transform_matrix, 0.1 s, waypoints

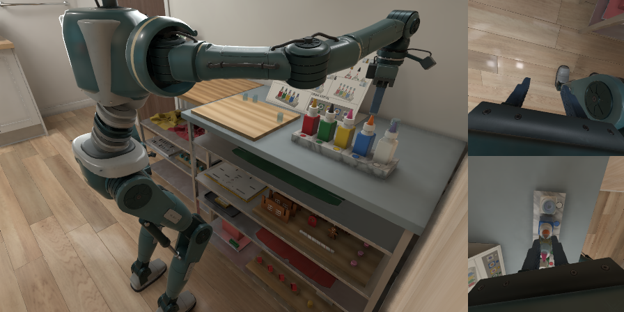R 475 -581 1038, -1 0 -100, -96 -29 1, 22. L 144 290 462, -1 0 -100, -1 -100 1, 61. Base. Camera -311 -790 1309, 61 59 -53, 70 -71 1
right matrix: 0.289 -0.957 -0.008 0.475 -0.957 -0.289 -0.002 -0.581 -0.001 0.008 -1.000 1.038; gripper: 0.022
left matrix: 1.000 -0.008 -0.012 0.144 -0.008 -1.000 -0.005 0.290 -0.012 0.005 -1.000 0.462; gripper: 0.061
base: 0.000 0.000 0.000

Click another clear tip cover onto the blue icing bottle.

right matrix: 0.288 -0.958 -0.010 0.475 -0.958 -0.288 0.003 -0.581 -0.006 0.008 -1.000 1.035; gripper: 0.013
left matrix: 1.000 0.001 0.000 0.143 0.001 -1.000 0.000 0.289 0.000 0.000 -1.000 0.462
base: 0.001 0.001 -0.001
